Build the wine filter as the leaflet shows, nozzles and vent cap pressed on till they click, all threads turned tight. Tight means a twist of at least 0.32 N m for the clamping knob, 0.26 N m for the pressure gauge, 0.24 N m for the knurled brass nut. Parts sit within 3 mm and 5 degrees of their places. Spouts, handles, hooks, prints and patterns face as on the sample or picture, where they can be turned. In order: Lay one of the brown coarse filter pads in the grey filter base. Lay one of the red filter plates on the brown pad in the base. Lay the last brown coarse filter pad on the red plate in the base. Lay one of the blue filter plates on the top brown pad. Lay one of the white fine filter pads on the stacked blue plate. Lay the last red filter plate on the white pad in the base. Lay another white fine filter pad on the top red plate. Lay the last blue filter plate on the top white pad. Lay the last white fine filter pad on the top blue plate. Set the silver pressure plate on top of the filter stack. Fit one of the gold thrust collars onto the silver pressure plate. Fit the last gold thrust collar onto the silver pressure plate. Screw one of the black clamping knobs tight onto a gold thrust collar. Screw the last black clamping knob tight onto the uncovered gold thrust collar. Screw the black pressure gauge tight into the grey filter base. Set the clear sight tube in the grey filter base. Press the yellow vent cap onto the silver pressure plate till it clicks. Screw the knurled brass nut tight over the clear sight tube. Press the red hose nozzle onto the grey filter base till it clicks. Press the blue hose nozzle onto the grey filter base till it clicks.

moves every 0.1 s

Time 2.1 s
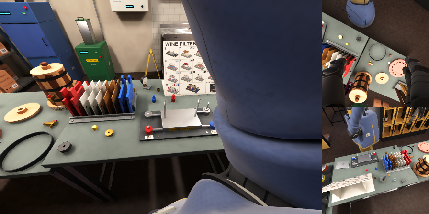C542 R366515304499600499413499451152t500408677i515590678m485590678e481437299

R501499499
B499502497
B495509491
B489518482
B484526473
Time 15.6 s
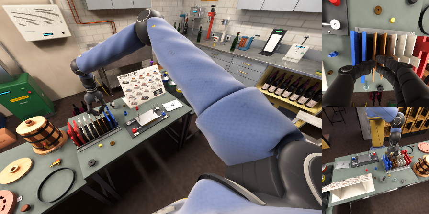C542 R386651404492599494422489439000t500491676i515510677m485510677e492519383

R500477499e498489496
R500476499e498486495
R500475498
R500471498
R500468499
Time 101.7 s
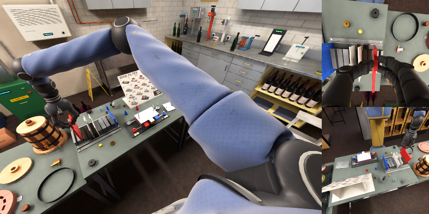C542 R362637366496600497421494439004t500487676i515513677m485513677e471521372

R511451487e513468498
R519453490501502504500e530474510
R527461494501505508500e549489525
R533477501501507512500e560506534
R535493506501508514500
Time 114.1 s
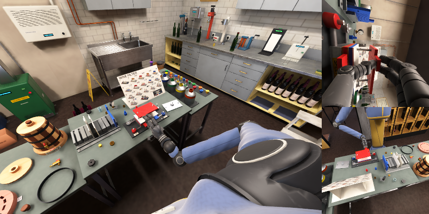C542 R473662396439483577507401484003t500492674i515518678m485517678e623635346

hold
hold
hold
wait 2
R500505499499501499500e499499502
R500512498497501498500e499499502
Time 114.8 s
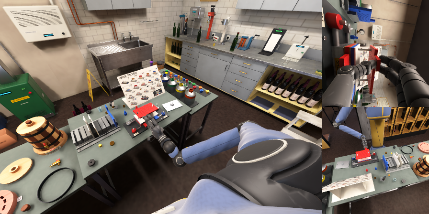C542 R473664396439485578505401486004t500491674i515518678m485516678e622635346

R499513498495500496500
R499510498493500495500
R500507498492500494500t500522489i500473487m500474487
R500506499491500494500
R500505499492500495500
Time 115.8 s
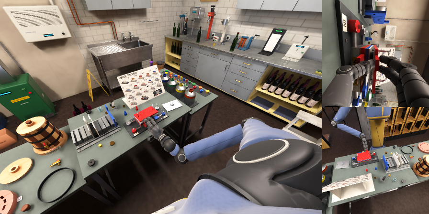C542 R473672396439508579493400505008t500488675i515519678m485518678e626630348

hold
hold
Ri500498500m500499500
Rm500498500
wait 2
R503499495
R506499491
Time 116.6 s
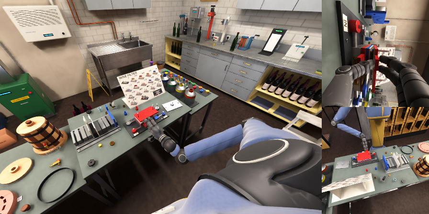C542 R474672395439508579493400505009t500487675i515518678m485518678e626629348

R507498490
R507498489
R510497485
R511493483500499499500e511491497
R502480487499498497500t500497500e510483505
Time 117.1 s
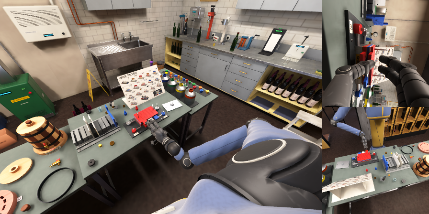C542 R479669388438509578492400505008t500487675i515518678m485518678e630628345

R489469494499496494500t500496501i500498500m500498500
R475471497499492490500
R466478499499489487500t500498501
R463482500498488486500t500498501
R463485499498488485500
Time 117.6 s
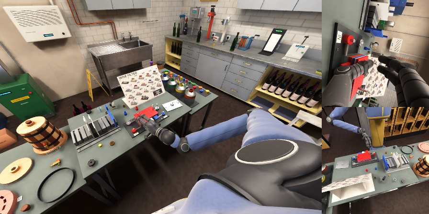C542 R463657387430525567470405505011t500483676i515516678m485516678e629617355

R466487498498488485500e493464527
R468488499498488486500e490462528
R469489499498489487500e487464528
R470490499497489487500e481468527
R470490499497490487500e476469529
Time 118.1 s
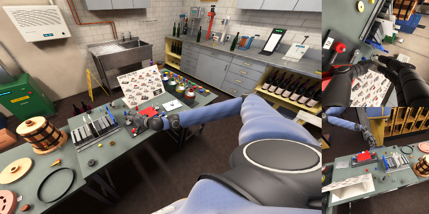C542 R445652387427545552447415499011t500482676i515516678m485516678e620602369

R471491500498490487500
R470491501498490487500
R468490500497489486500
R465488501497489485500
R462487501498489484500e437466533
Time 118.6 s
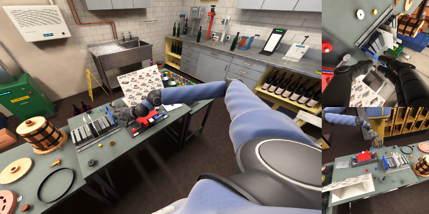C542 R428647388432563536430430490011t500482676i515516678m485516678e597589386

R461487500498489483500
R462487500497489483500
R462488500497489483500
R462488500498489484500
R461488500498489484500
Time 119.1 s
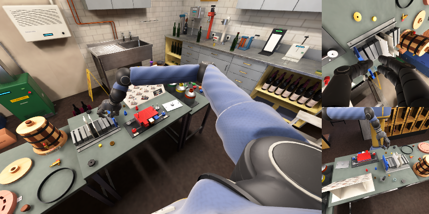C542 R408642388447583520416452475011t500482676i515516678m485516678e561572398

R461488499498489484500e430469505
R461488499499489484500e431469501
R461488499499489484500e429460496
R461488499498489484500e429447490
R462488499499489485500e429446484
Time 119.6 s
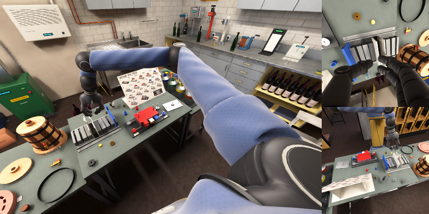C542 R387637388471595507413477457011t500482676i515516678m485516678e522550397

R463489500499489486500e428459478
R465494500499490486500
R466496500499491487500
R469501499499491488500e434490468
R473515498500492490500e439489466
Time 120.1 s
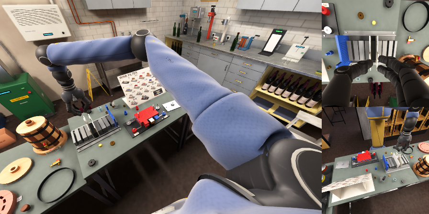C542 R369636389495600500419496442011t500482676i515516678m485516678e484535382

R479525498500494492500e447491467
R489526498e467498479
R498521499501499499500e489501492
R503510500e497502498
hold
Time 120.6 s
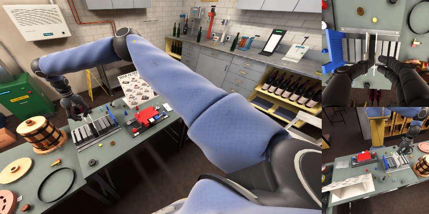C542 R366646389501600500421500438011t500482676i515516678m485516678e470532373

R500499499
hold
hold
hold
hold
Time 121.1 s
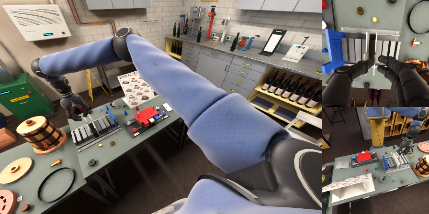C542 R366647389500600500421500438011t500482676i515516678m485516678e470532374

hold
hold
R500506498e496501497
R500513498e493500495
R500513498e494503496
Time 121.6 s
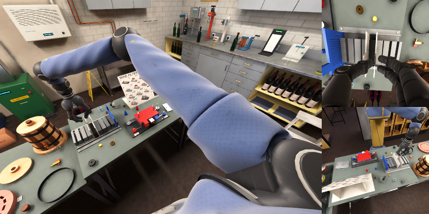C542 R366650389500600500421500438011t500482676i515516678m485516678e469531373

R500511498
R501510498
R500509499
R500504499
R500500498
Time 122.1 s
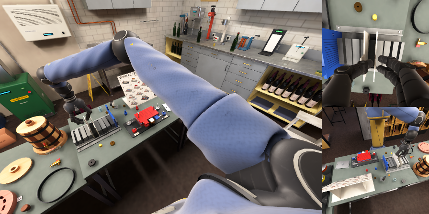C542 R366655389500600500421500438011t500482676i515516678m485516678e468534373

hold
Rt500504500i500496500m500496500
Rt500505500m500495500
Rt500505500i500495500m500495500
Rt500505500i500495500m500495500
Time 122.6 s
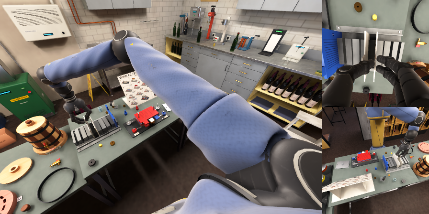C542 R366655389500600500421500438002t500487677i515512678m485512678e469534373

Rt500505500i500495500m500495500
Rt500501500i500499500m500499500
Rt500511494i500492496m500491495
Rt500522488i500483492m500482491
Rt500530482i500477488m500476487
Rt500528483m500477488
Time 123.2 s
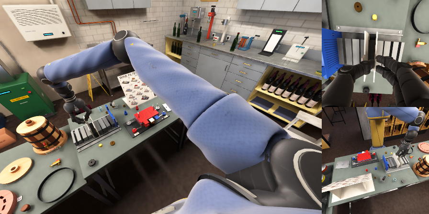C542 R366655389500600500421500438000t500490676i515510677m485509678e469534373

R500497499t500528483
R500491499
R500484498
R500479498
R500478498
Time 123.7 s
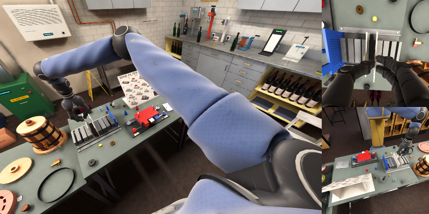C542 R366648389500600500421500438000t500490676i515510677m485509677e470530373

R500477498
R499475499
R499471499e498480493
R500469498e496471489
R500473498e496477490
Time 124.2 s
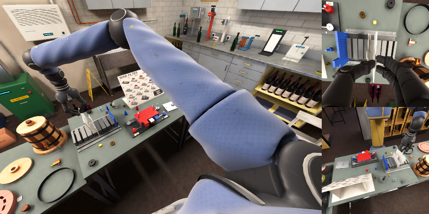C542 R366633389500600500421500438000t500490675i515510677m485509678e471519371

R500481498e496488493
R500490499e496499497
Re495503498
hold
hold
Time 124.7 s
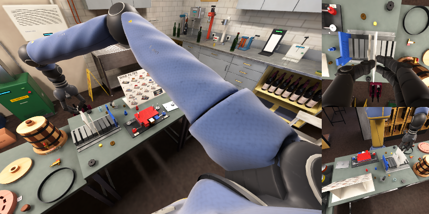C542 R366630389500600500421500438000t500490675i515510677m485509678e471515369

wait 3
R500499498
hold
R500499498
hold
hold
R500488498
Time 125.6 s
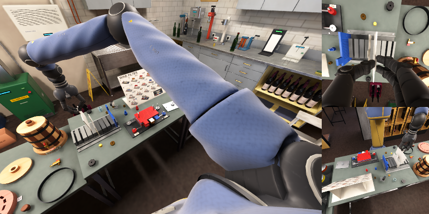C542 R366630389500600500421500438000t500490675i515510677m485509678e471515369

R500476498
R501463498500501500500e500478491
R504456498500501501500e506472492
R513461499501503505500e528478509
R523472502501507509500e550489526
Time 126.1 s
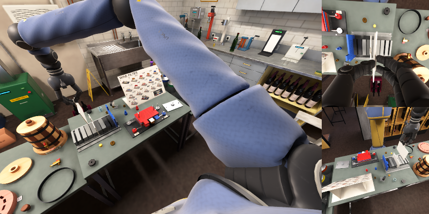C542 R370611389495600501419497441000t500490675i515510677m485509678e479502370

R530485504501508511500e561499533
R532498503501508512500e563508533
R531505502501508513500e565514532
R532507501501509514500e567518530
R534508500501509515500e569521526
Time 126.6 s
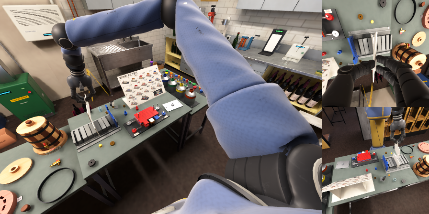C542 R387611391471595508414477455000t500490675i515510677m485509678e514505386

R535509501501509515500e569524522
R536510502501510515500
R536510502501510515500
R536510501501509515500
R536510501501509515500t500527484i500477488m500476488e567531506
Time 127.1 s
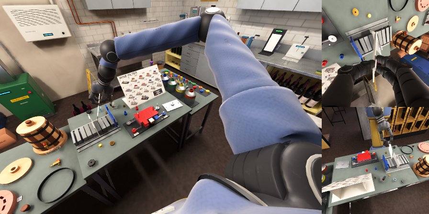C542 R406617393447583518417454470000t500490675i515510677m485509678e551519395

R535510501501510515500e565532502
R535509502502510515500e564537499
R535510502502509515500e565539495
R535510502502509516500e564541491
R535510501502510516500e563541487
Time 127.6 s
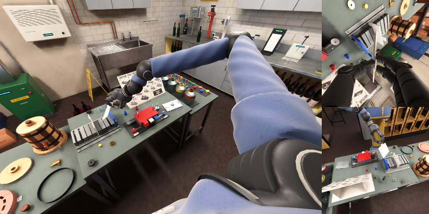C542 R425623395431564533429432483000t500490675i515510677m485509678e585537393

R535510501501510516500
R534510501502509516500
R534511502502509516500
R534511502502510516500e552543473
R533510502502509515500
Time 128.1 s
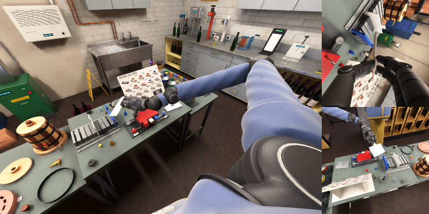C542 R445629397423542549449415493000t500490675i515510677m485509678e615560382

R532509502502509515500
R532510503503509516500
R532511503503510516500
R533511504503510516500e513534484
R533511504503510516500e506531488
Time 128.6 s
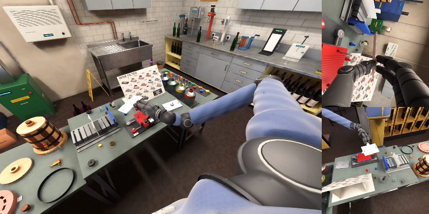C542 R464634400425520563473404498000t500490675i515510677m485509678e629578371

R533511504504511516500
R533512503504511516500
R532515502503510516500
R529518502503510514500
R521522501503508511500e487531498
